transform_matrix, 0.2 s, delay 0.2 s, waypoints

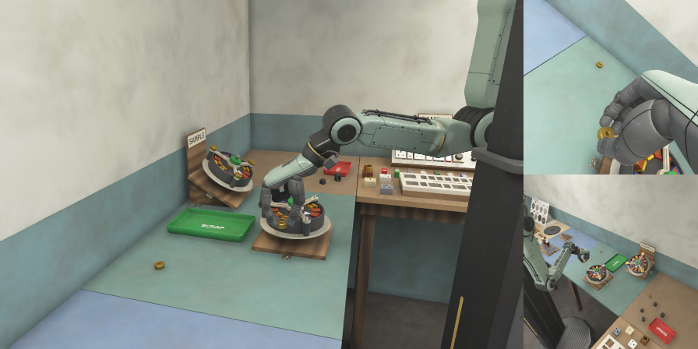R 86 468 133, 0 0 -100, 37 93 0, 15, tips 19 37 149, 31 71 150, 8 71 150, -14 52 68. Base. Camera -690 608 512, 94 -11 -32, -12 -99 0
matrix: -0.931 0.366 -0.002 0.086 0.366 0.931 0.003 0.468 0.003 0.002 -1.000 0.133; gripper: 0.015; thumb: 0.019 0.037 0.149; index: 0.031 0.071 0.150; middle: 0.008 0.071 0.150; ring: -0.014 0.052 0.068
base: 0.000 0.000 0.000

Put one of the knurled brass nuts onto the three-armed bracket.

matrix: -0.779 0.627 0.004 0.136 0.627 0.779 0.000 0.474 -0.003 0.002 -1.000 0.145; gripper: 0.001; thumb: 0.019 0.048 0.146; index: 0.030 0.066 0.148; middle: 0.008 0.066 0.149; ring: -0.014 0.051 0.068
